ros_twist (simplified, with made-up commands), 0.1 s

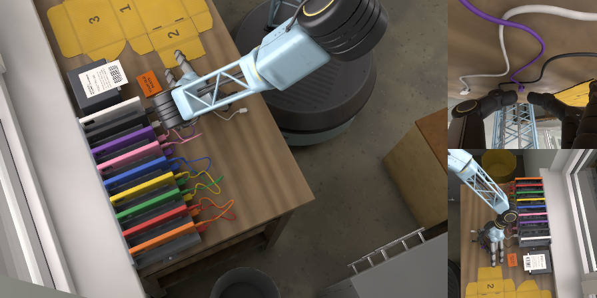R 493 -167 758, -63 5 -77, -21 -97 11, 16, tips 0 -21 158, 30 124 157, 0 19 160, -30 125 156. Camera 1074 107 2052, -31 -13 -94, -38 92 0

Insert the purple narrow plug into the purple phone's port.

twist: {linear: {x: -0.006, y: 0.002, z: -0.014}, angular: {x: 0.00, y: 0.00, z: 0.00}}
gripper: {position: 0.016}
thumb: {thumb_x: 0.000, thumb_y: 0.000, thumb_z: 0.000}
index: {index_x: 0.000, index_y: 0.000, index_z: 0.000}
middle: {middle_x: 0.000, middle_y: 0.000, middle_z: 0.000}
ring: {ring_x: 0.000, ring_y: 0.000, ring_z: 0.000}
